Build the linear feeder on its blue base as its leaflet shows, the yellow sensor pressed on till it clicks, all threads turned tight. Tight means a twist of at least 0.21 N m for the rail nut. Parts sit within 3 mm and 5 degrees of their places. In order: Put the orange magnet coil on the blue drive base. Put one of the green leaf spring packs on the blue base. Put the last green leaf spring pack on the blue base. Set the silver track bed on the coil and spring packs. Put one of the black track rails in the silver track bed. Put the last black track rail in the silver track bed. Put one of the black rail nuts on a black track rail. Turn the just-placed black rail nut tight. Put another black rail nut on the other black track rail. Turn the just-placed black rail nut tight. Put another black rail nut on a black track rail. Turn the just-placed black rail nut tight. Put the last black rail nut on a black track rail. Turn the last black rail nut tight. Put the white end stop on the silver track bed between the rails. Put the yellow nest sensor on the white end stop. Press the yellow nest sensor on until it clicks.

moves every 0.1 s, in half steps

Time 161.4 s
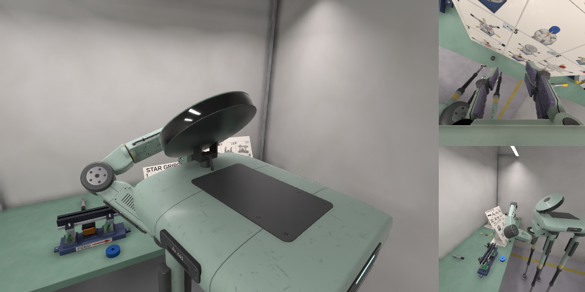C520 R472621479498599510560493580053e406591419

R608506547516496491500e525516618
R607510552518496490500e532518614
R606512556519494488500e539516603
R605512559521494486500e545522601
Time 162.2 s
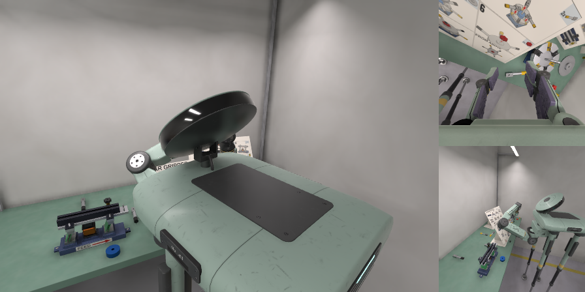C520 R518627503512594532550466579053e426599463

R598524565509496487500
R598528569507496488500e572530568
R595530568503498489500e574542568
R593536568500498492500
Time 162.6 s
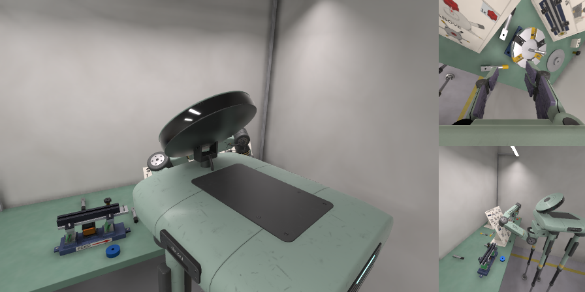C520 R536632515517592535546461580053e442605478

R593538566496496495500
R588542564488496501500
R588548564477496507500
R585554562470496513500
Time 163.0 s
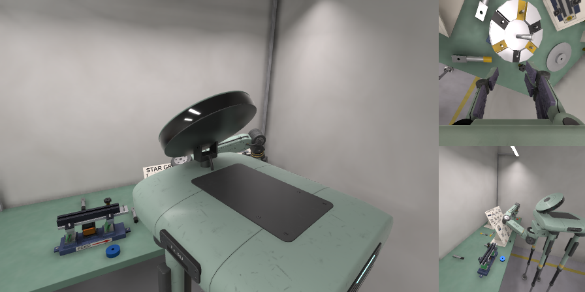C520 R556641528515595526544470585053e464610488

R584558557468498518500e651510518
R580558551470498517500e658510505
R570554546475496516500e650524493
R550546533484498511500e616526489
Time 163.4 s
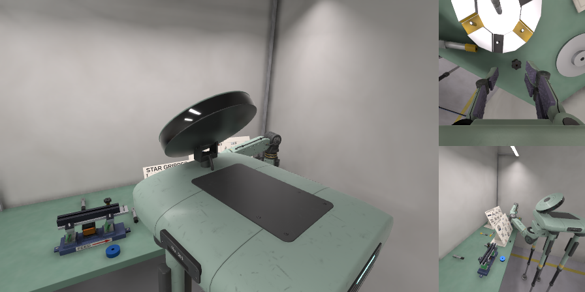C520 R574653539502600501544498590053e497613490

R531532520493500506500
R512516511
hold
hold
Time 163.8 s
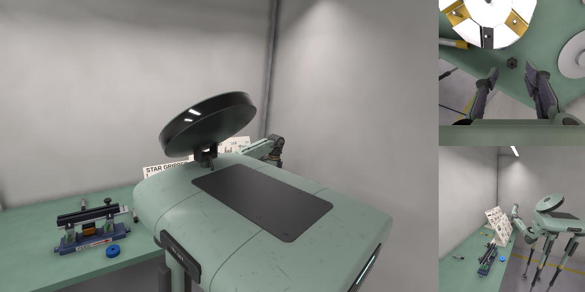C520 R577656541500600500545500590053e506616488

hold
hold
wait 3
R500508500500500500496
R502520499498500501490
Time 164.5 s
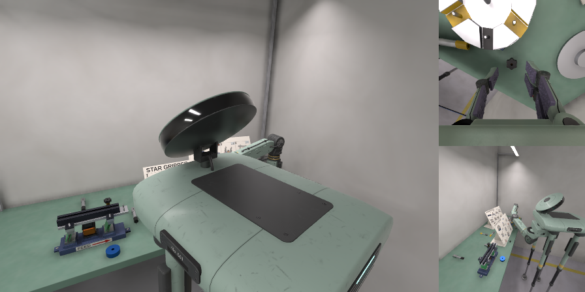C520 R577657541500600500544500590052e506616488

R502538499
R502550499500500500492
R500550500
R500542500
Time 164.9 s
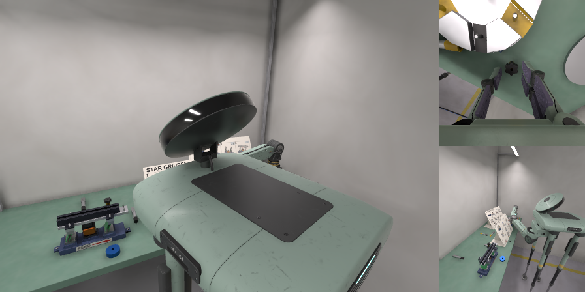C520 R577666541500600500544500590040e504621490

R500528500
R500514500
R500506500
hold
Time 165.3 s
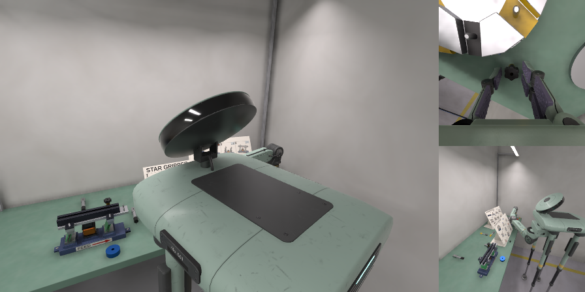C520 R577670541500600500544500590040e503623491

hold
hold
R500500500500502500461
hold
hold
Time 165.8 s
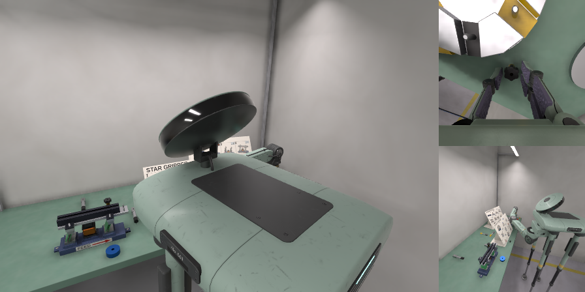C520 R577670541500600500545500589036e503623491

hold
hold
hold
hold
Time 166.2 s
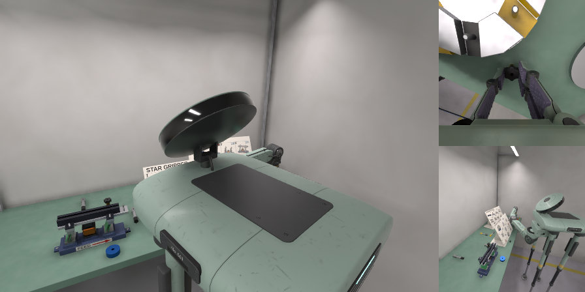C520 R577670541500600500545500589026e503623491

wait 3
R500492500
R501480496500498500500e499484496
R500462479502492499500e487472498
R497448463505486496500e463468501
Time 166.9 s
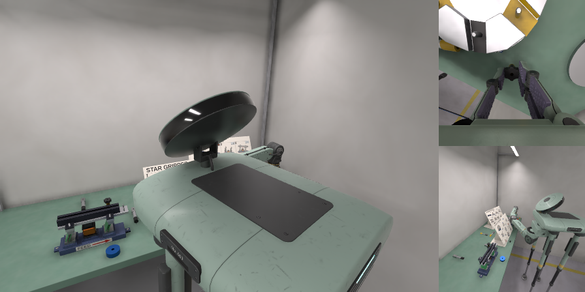C520 R577666539500600501543499590026e502620490

R493438440508478491500e436460502
R486434419511468486500
R478436406513458481500
R470438400514452477500
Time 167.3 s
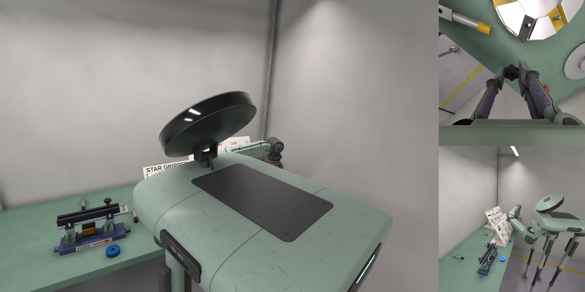C520 R574653523508599511521487597026e485611490

R462444401510446476500
R455450403503442476500e416482485
R444454402498438478500e422488483
R435458407492436481500
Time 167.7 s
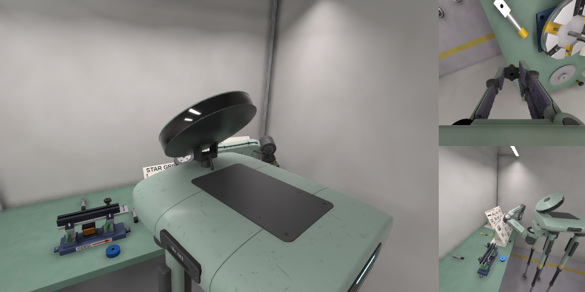C520 R564642503519596522478482596026e466606487

R425464410485432486500
R420468413480428489500e433466464
R413472419479426492500
R406476423477422494500e439492470
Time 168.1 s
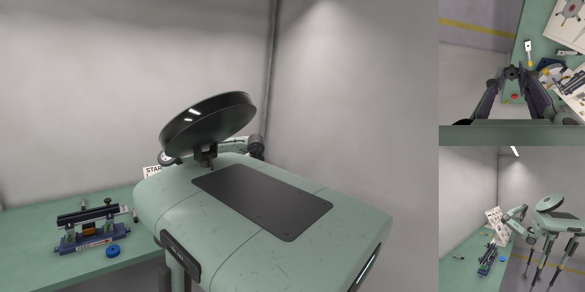C520 R548635484516596521432496573026e450600479

R402480429475422499500e441500471
R397482435472420504500
R396482439473420508500
R394484444475418507500
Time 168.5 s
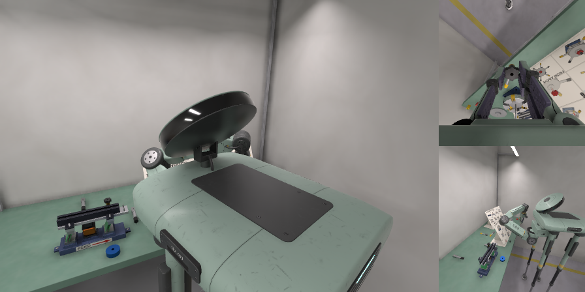C520 R526631470506599511403503524026e436597470

R389488449479418506500
R388488454483418505500
R385488457488418503500
R384490459494418502500
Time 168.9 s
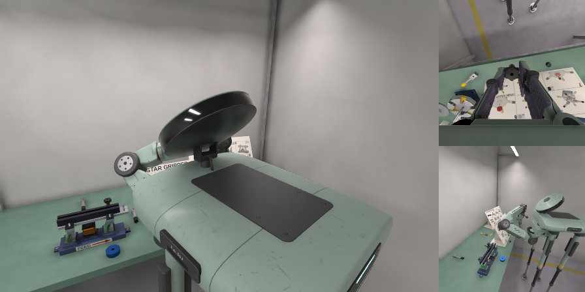C520 R503629460500600501406501465026e417596450

R380492462498416501500
R384492468498418501500e430520350
R388492473498422501500e449516342
R395492477498430501500
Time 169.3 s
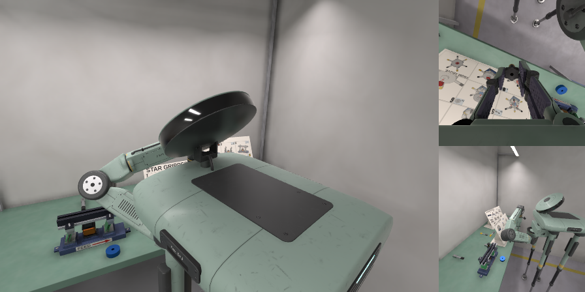C520 R478628453500600500442500419026e401600419

R393494477499430502500
R386494480499426502500
R412494484500444500500
R456496492500474500500
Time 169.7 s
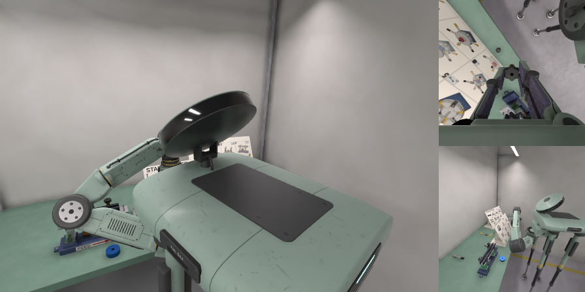C520 R457627449501600499486500401026e398606393

R489498499501494502500
hold
hold
R470500496500482500500e514488450
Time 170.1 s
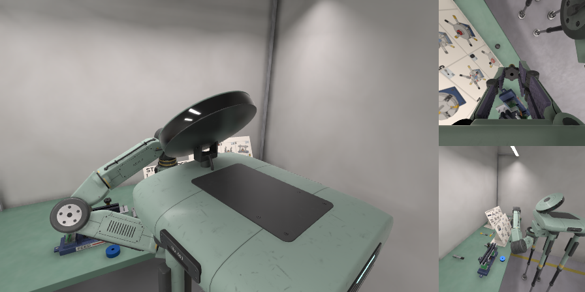C520 R455627449500600500489500401026e398606392

R422498490500452500500e542472381
R388496481502432501500e551482368
R377496480503428503500e556484385
R378498484506432507500e556482408
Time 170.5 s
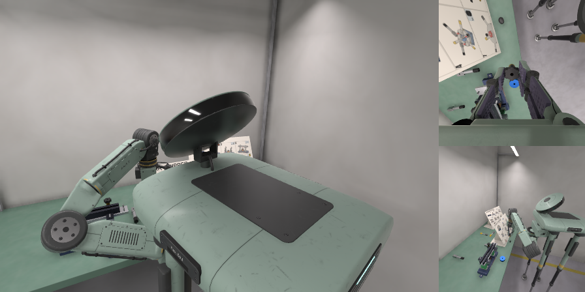C520 R435626446500600500531500405026e407603368

R378498484510434514500e547488428
R378498482513436517500e536498446
R374500483513438515500e527500459
R375502485509440510500
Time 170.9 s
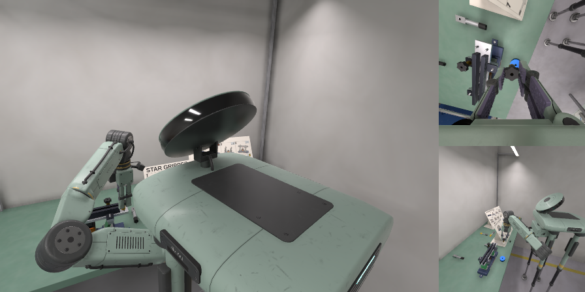C520 R409626443490599506570511430026e415601356

R378504482505442503500e499506496
R379506479501446496500e486512510
R381508479499450490500e483504522
R385510478497454488500
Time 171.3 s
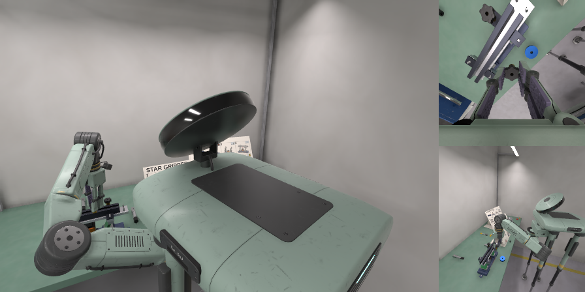C520 R384627438492600503592508463026e414602357

R391512476497460488500
R413514480497470490500
R441516484498480494500e492496517
R469516493500488500500e502490506
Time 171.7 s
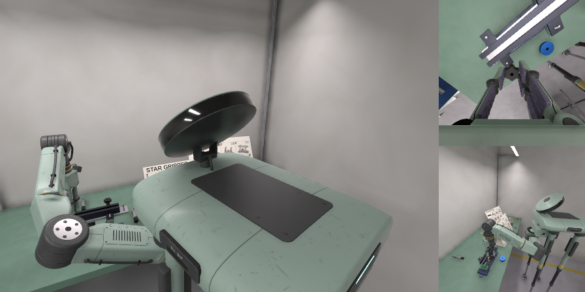C520 R365630434501600500599499485026e410602363

R487514500e503496497
R498510501
R500508500
R500504500
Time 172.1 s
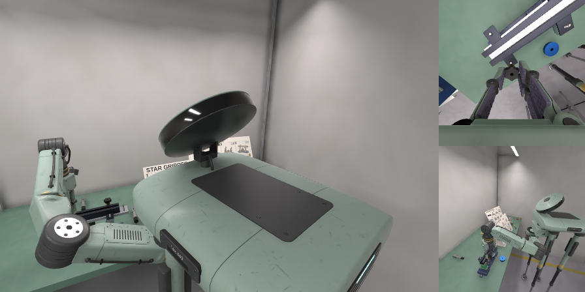C520 R364633433499600500599501487026e411602362

R501502502
hold
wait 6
R500502500
R498504501499500498500
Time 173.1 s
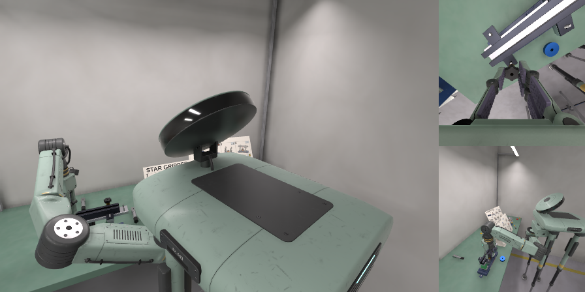C520 R364633434499600500599501487026e411603362

R498508501
R497510503
R497510503
R499510502
